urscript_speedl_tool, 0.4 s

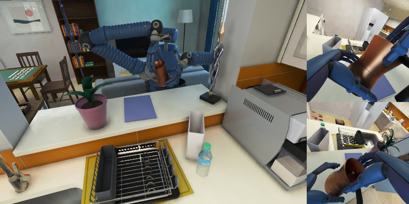R 24 339 1014, 24 97 3, -55 17 -82, 91, tips 14 -3 146, 23 103 143, 5 102 143, -11 97 138. L 58 438 1022, -87 48 -12, -20 -12 97, 116, tips 15 27 139, 23 -111 142, 6 -111 142, -10 -111 138. Camera 755, -2 52 85, 100 4 0

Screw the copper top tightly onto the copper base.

speedl(in_tool([-0.006, 0.003, 0.000, 0.00, 0.14, -0.70]), a=5) # right
rq_move(89) # right
set_thumb([0.000, 0.000, 0.000]) # right
set_index([0.000, 0.000, 0.000]) # right
set_middle([0.000, 0.000, 0.000]) # right
set_ring([0.000, 0.000, 0.000]) # right
speedl(in_tool([0.000, 0.000, 0.000, 0.00, 0.00, 0.00]), a=5) # left
rq_move(0) # left
set_thumb([0.000, 0.000, 0.000]) # left
set_index([0.000, 0.000, 0.000]) # left
set_middle([0.000, 0.000, 0.000]) # left
set_ring([0.000, 0.000, 0.000]) # left
